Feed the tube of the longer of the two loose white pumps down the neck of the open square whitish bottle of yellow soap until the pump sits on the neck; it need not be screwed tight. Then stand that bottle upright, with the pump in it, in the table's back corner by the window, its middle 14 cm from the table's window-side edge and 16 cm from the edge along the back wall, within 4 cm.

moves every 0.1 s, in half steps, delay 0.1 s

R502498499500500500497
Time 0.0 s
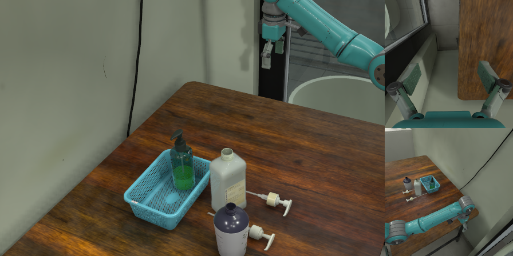C537 R553674571500600500450500413096

R497500484503500503500
R491506463508500510491
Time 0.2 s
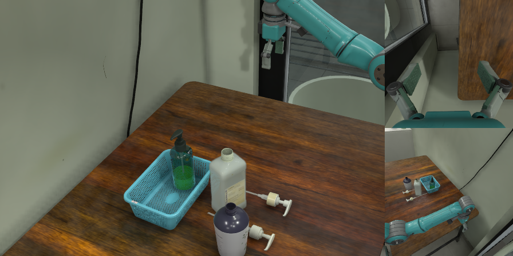C537 R553674570500600500450500413096

R486514437510500516500
R483518417510500518494
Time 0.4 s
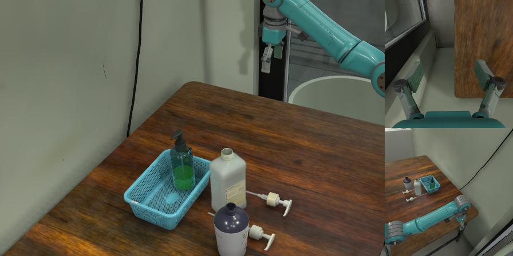C537 R551675565495600504450501413087

R482518402510500518500
R482518396508500516493
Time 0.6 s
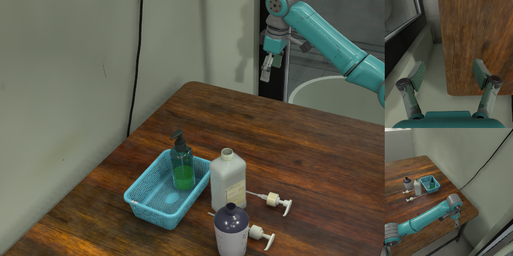C537 R549677555488599508450501413081

R484516393506498517500
R485516393505498515493
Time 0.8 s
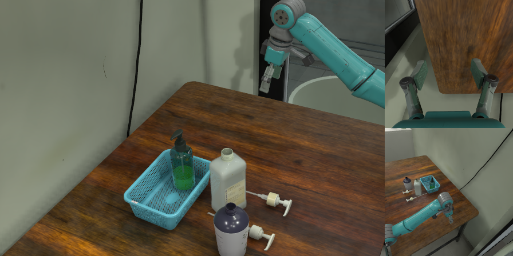C537 R547679544482598511450501413075

R487514392504500511500
R489512391501500510493
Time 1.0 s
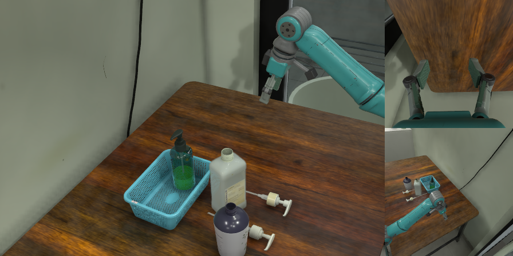C537 R545681532477596513450500413069

R490510393501500510500
R492508393501498508500
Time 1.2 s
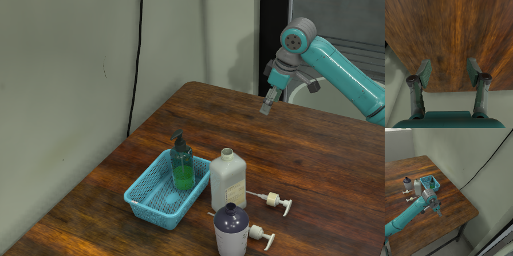C537 R544683520473595514450499413062

R493508390498498507500
R495506391498498507500
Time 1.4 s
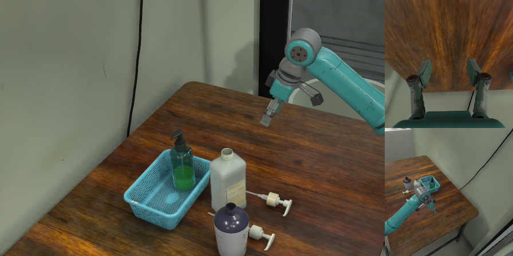C537 R543684508471594514451498413062

R495504391500498506500
R497504391
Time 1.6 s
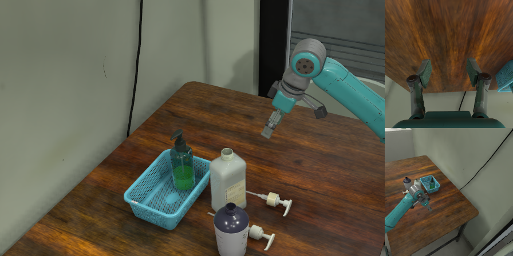C537 R542685496468594514451497413062

R497504391501498502500
R500502392501498502500
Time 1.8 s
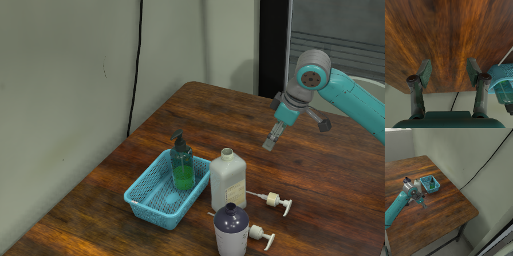C537 R542685484467593515452497413062

R499500390501498502500
R502502391
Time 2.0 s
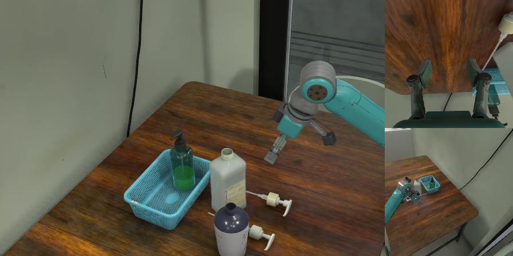C537 R541686472466593515452497412062

R501502396502498499500
R501500402504498499500
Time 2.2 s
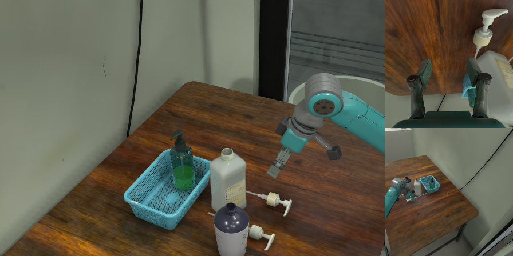C537 R541686460466593516453498412062

R501500419502498499500
R501500442502498499500
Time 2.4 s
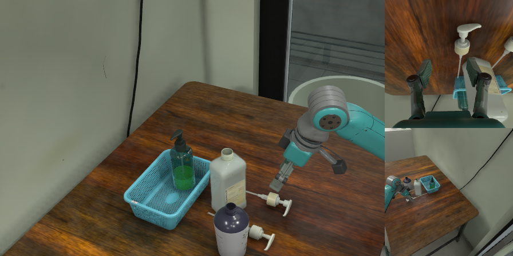C537 R541686449467593517453500412062

R502498470
R500498489
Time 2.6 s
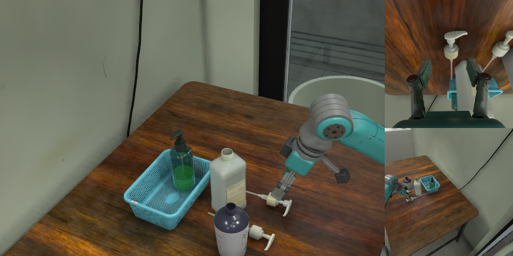C537 R541687444467593518454501411062

hold
hold
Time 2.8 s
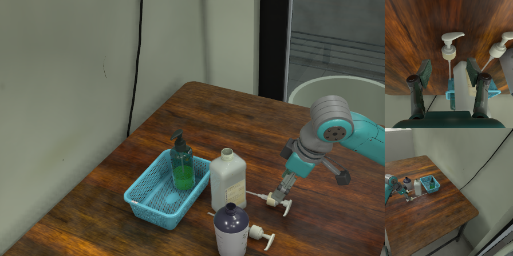C537 R541687444467593518454500411062

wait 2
R502496499
R504494501
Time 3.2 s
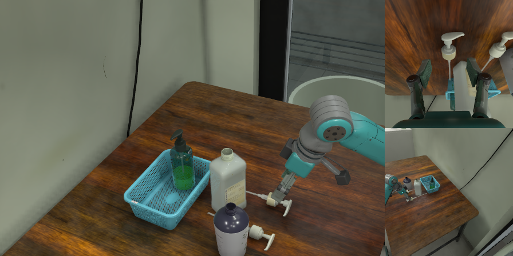C537 R541687444467593518454500411062

hold
hold
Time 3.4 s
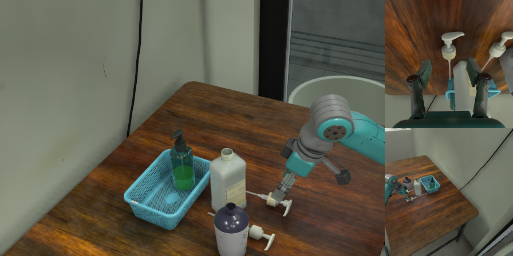C537 R541686444467593518454500411062

R501500502500500500496
R497514503
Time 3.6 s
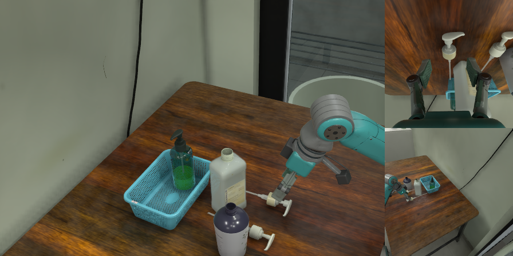C537 R541686444467593518454500411062

R491530505500500500490
R486542507
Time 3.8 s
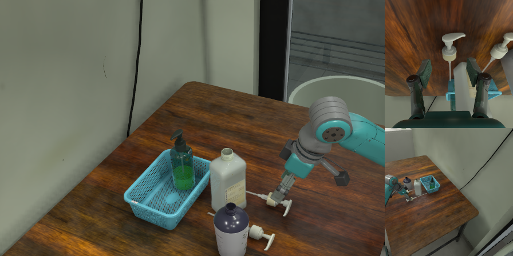C537 R540689444467593518454500411061

R484544508498500501494
R487538507
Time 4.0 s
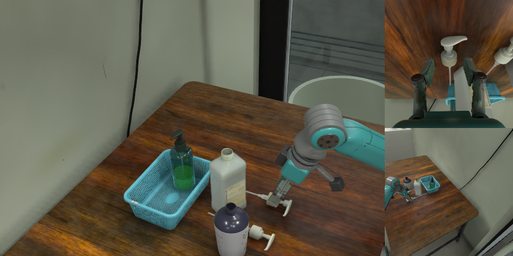C537 R538694445467593517454500411051

R493526505
R498512501
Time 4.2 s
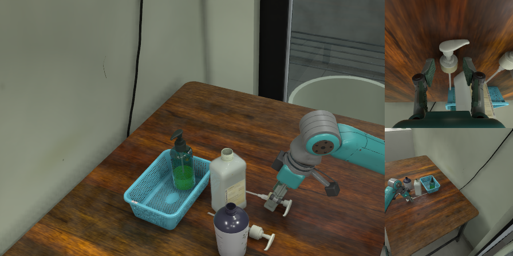C537 R537698446467593517454500411050

hold
hold
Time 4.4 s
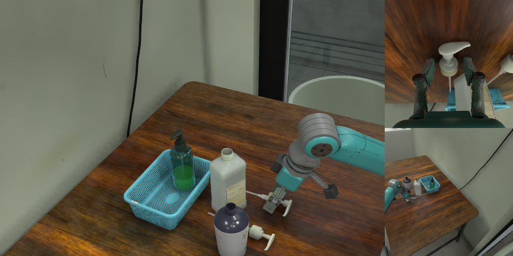C537 R537699446467593517454500411050

R503496501500500500460
R503498501500500500460
R500498500501500502460
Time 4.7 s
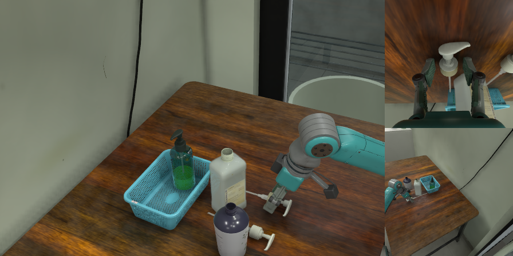C537 R537699446467593517454500411050

R500498500501500502460
R502496499500500500467
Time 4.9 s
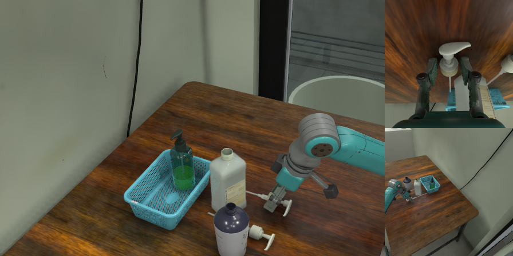C537 R537699446467593517454500411033

hold
hold
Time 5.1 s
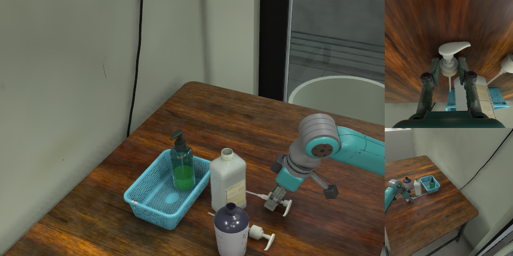C537 R537699446467593517454500411030

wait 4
R501498497
hold
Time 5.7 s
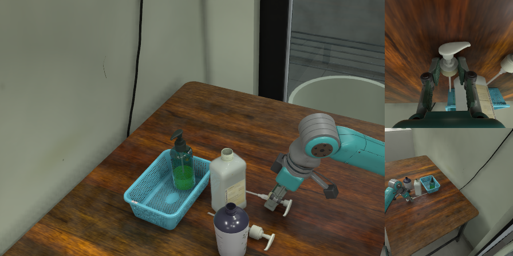C537 R537699446467593517454500411030

hold
hold
R508486497494500500500
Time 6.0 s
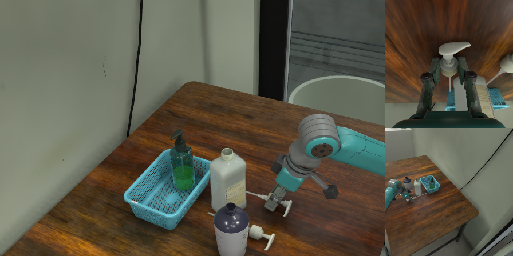C537 R537699446467593517454500411030

R515474495485502499500
R523464492479504501500
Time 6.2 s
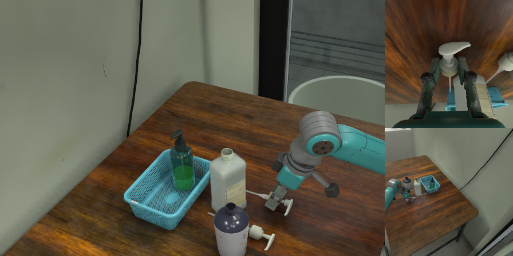C537 R538697445467593514454497412030

R525456491475506502500
R525446491472510506500
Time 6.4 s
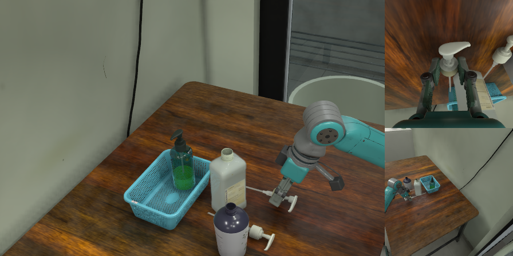C537 R540693444466594507452489413030

R525434491468512507500
R525426491467514509500
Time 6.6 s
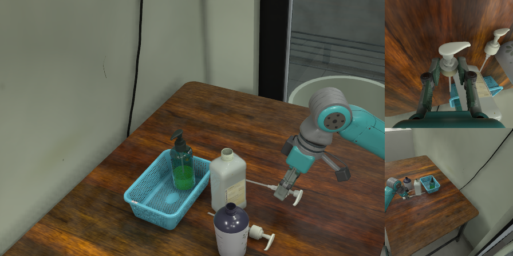C537 R543687443464593498449478417030

R521420493467516509500
R518420491467516509500
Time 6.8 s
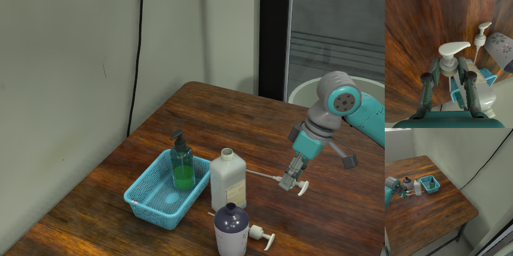C537 R545679442460591488445466424030

R514418493470518511500
R511418496469518509500
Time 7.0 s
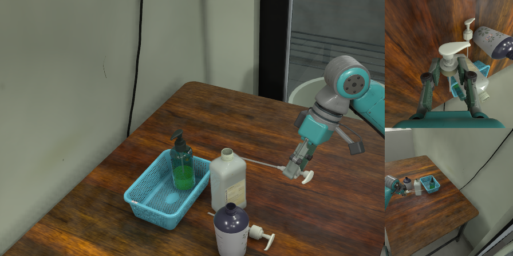C537 R547670441456587480442455432030

R507420495469518509500
R503424497468520507500
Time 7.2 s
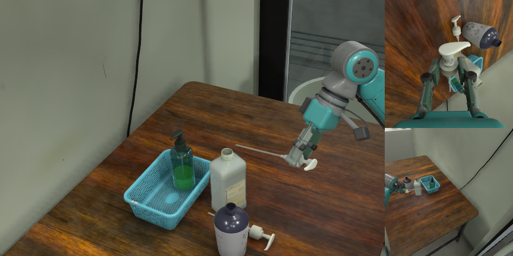C537 R548661441451583474439446442030

R499426498468520507500
R496428499468520505500
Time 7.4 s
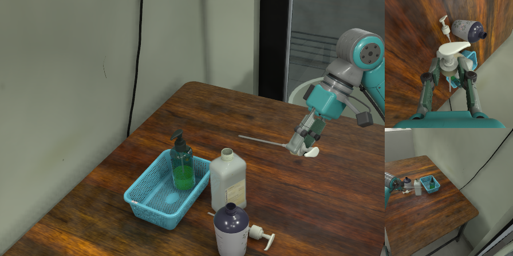C537 R548653441447578468436438454030

R493430498467520503500
R489436500468520501500
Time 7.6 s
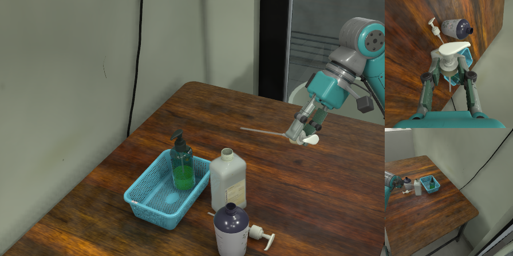C537 R547646441443573463434432467030

R487438500468520501500
R483442500468520499500
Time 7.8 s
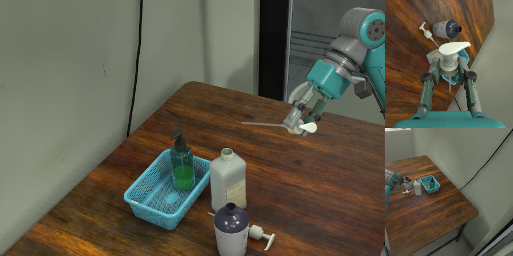C537 R545639441440569459432429480030

R479446501467520497500
R477452502468518494500
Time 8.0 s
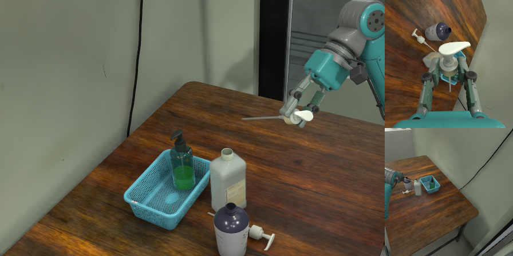C537 R543633441437564456430428495030

R476456504468518492500
R474460505469518492500
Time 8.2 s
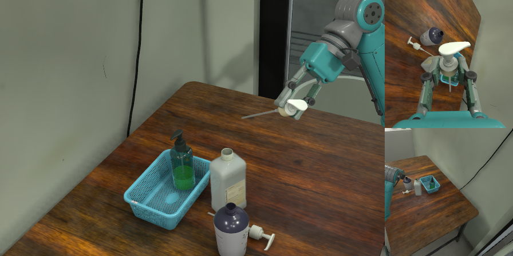C537 R540628441436560452429430508030

R473462503469518492500
R471468502469518490500
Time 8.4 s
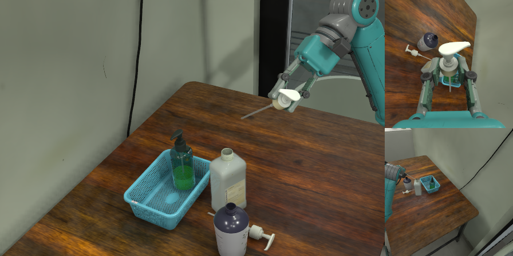C537 R537624442435557450427435521030

R470472504469518490500
R468472505469518490500
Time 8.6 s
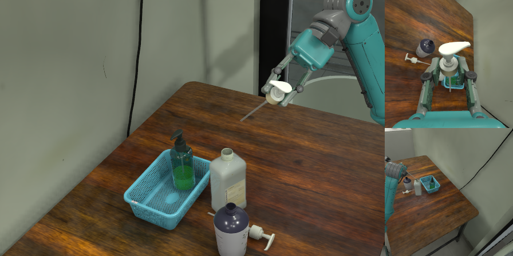C537 R534621442433553448426441534030

R466476506470518487500
R466480506470518487500
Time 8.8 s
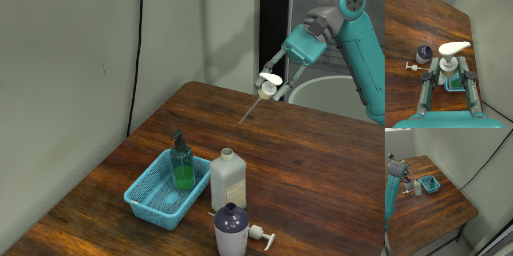C537 R530618442432550446427450545030

R466480506470518487500
R464484506470518487500
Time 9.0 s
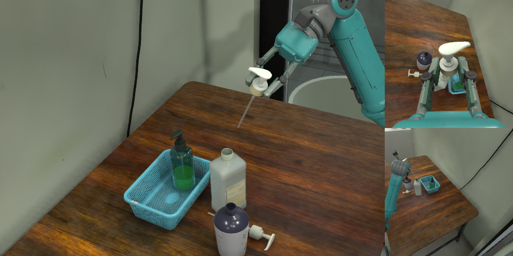C537 R526616443431548445428459556030

R463488504470520487500
R463488504471520489500
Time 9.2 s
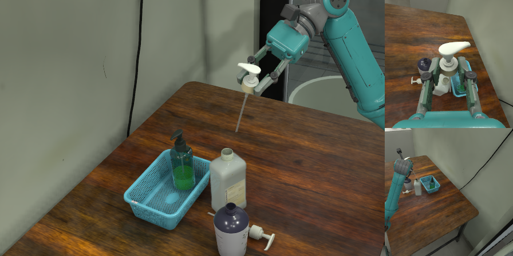C537 R521615444430545445430470565030

R464490506471520489500
R467494508473520488500
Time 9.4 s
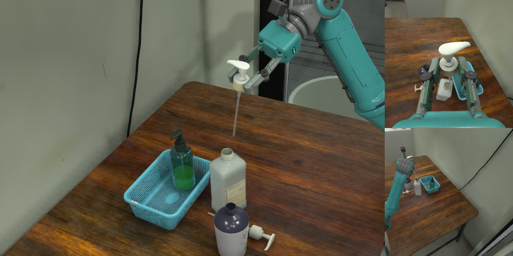C537 R517614444428542445434481573030

R472494506476518492500
R480494503482514496500
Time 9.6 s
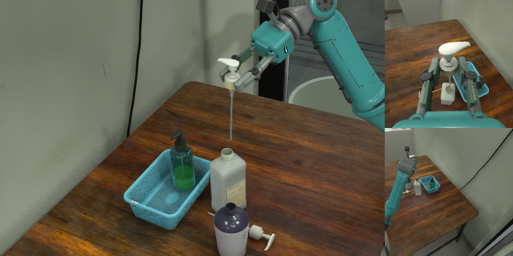C537 R513613445426540446439492579030

R487496500489510498500
R496498499495506498500
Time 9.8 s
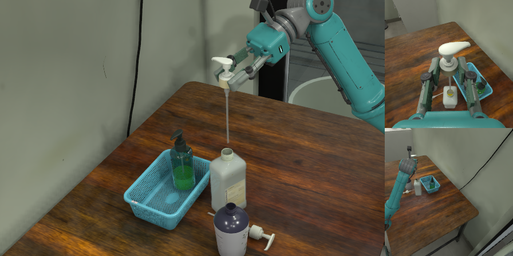C537 R511613446424537447443498582030

hold
hold
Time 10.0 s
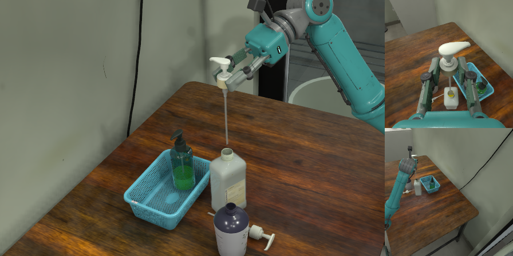C537 R510613446423537448444500583030

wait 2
R503516501
R503536501
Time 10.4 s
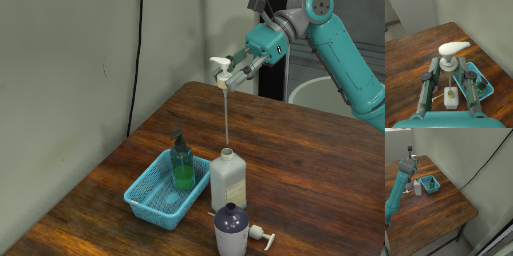C537 R510613446423538448444499583030

R501550502
R501556502
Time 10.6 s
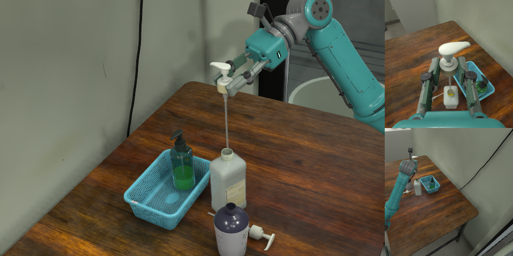C537 R510617446423538448444499583030

R503572501
R503582501
